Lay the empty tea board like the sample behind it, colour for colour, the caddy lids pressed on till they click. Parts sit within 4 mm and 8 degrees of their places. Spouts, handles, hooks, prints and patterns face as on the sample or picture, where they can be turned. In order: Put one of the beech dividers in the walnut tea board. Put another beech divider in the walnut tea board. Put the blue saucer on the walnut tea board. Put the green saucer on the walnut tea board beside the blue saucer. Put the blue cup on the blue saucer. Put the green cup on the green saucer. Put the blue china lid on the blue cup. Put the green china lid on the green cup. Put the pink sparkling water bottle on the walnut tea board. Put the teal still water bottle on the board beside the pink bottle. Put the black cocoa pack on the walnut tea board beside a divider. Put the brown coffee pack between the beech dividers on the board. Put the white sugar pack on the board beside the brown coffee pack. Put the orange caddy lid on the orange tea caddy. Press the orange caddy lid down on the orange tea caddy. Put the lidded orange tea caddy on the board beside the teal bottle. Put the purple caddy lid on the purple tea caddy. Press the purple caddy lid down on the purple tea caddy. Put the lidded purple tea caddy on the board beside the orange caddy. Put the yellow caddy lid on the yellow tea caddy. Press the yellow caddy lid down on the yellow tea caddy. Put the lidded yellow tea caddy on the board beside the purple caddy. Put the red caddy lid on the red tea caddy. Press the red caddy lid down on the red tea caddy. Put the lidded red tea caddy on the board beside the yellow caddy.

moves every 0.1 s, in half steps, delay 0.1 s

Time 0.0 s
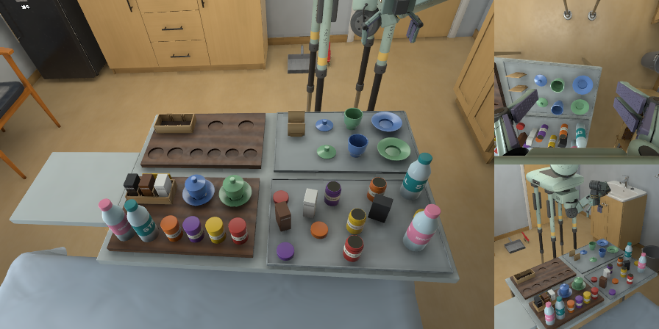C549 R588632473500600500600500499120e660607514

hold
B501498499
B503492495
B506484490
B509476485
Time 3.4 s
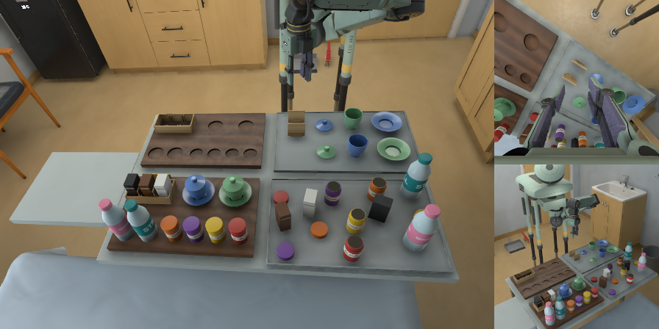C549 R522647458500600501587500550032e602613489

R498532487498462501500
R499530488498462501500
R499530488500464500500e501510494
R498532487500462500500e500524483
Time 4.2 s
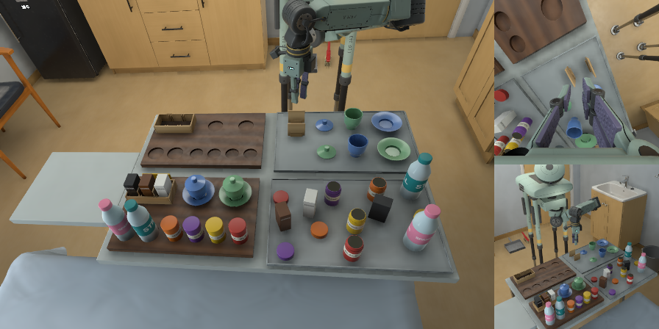C549 R522660452500600500547500588020e603617487

R498532487500462500500e500520487
R498534487500464500500
R499538488499466498500
R497540490500470500500
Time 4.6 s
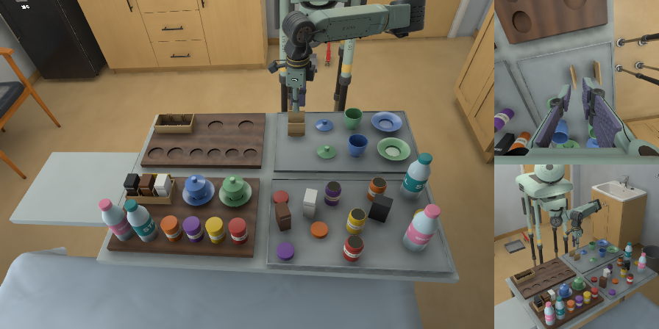C549 R521667449500600501522499598020e603620485

R500536493498480501500
R500530497
R500516500500498500500
R500506500
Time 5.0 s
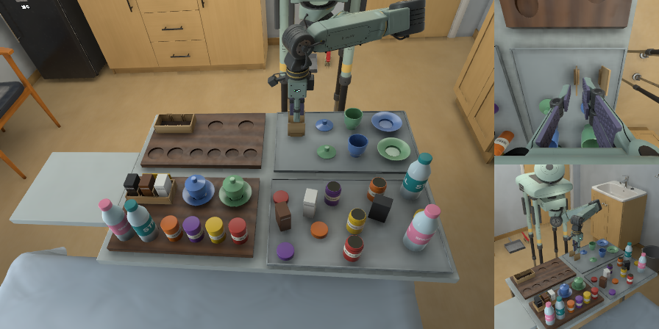C549 R521674448500600500510500599020e603622484

hold
hold
hold
R500510500
R500520500
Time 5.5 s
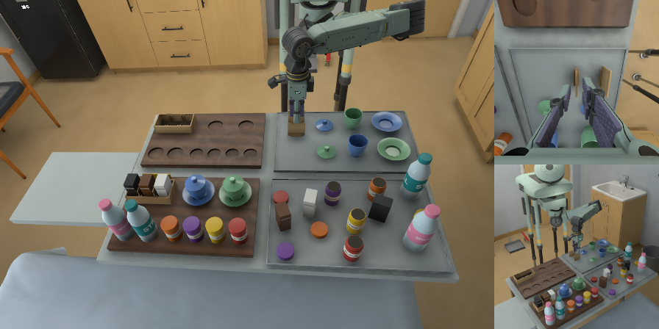C549 R521675448500600500510500600020e603622484

R500534500
R500540500
R500536500
R500526500
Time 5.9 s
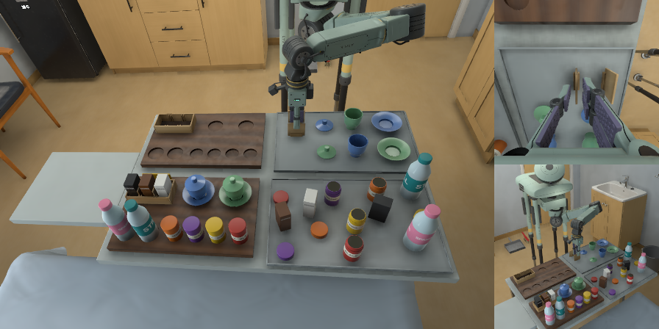C549 R521683448500600500510500599020e604625483

R500512500
hold
hold
R500500500500500500480
hold
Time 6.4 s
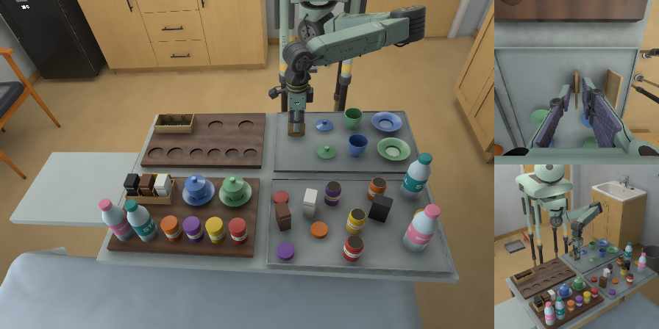C549 R521684448500600500510500600020e604626483

hold
hold
hold
hold
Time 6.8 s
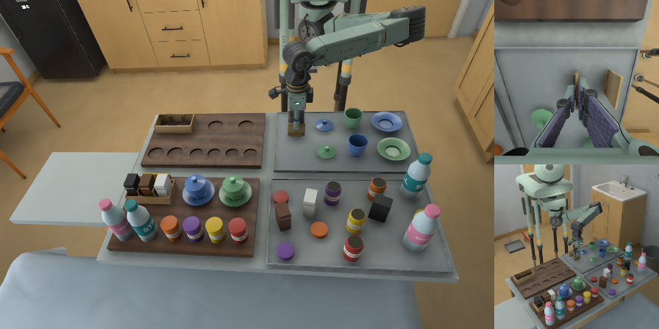C549 R521684448500600500510500600004e604626483

hold
hold
R500492500
R500480500
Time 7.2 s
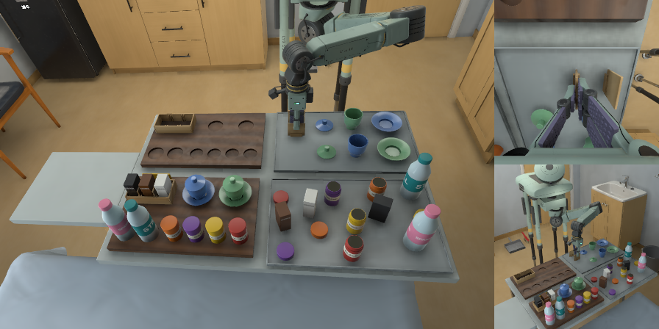C549 R521684448500600500510499600003e604626483

R500460500
R499438498
R487436502500506500500
R465458506500514500500
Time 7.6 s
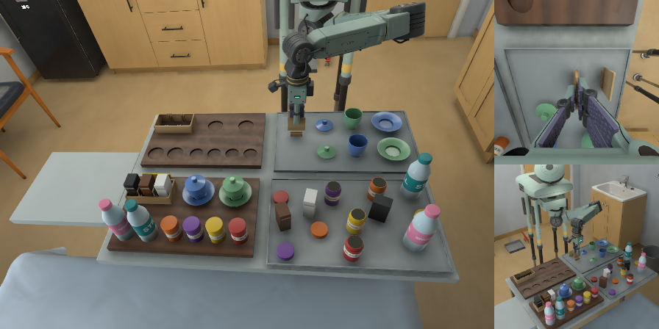C549 R521674448500600500510500599003e602621484

R441480511500524500500
R419490515500532500500
R406494518500538500500
R405494516500538500500
